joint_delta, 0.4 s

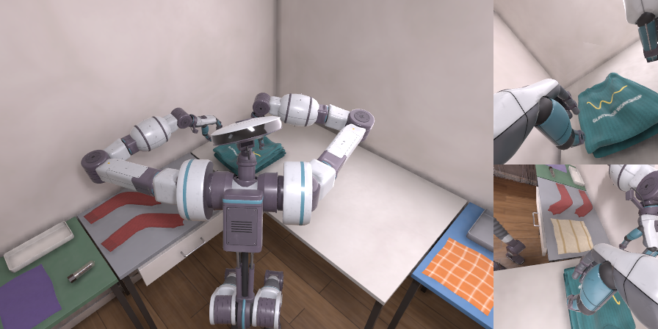R joints 124 36 -80 121 100 -80 -10, 532 6 216, 3 -31 -95, -10 95 -31, 38, tips 21 29 153, 30 87 155, 6 87 154. L joints 105 75 -71 122 83 -43 6, 677 243 190, 19 -17 -97, -72 65 -26, 39, tips 22 -28 154, 30 -87 155, 6 -87 154. Torso joints 370. Base. Camera -788 -133 1292, 74 11 -66, 9 -99 -5

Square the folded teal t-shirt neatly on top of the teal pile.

R510567505511488525582500t500499500i500500500m500500500 L561442488460520391514501t500500500i500500500m500499499 B500500500
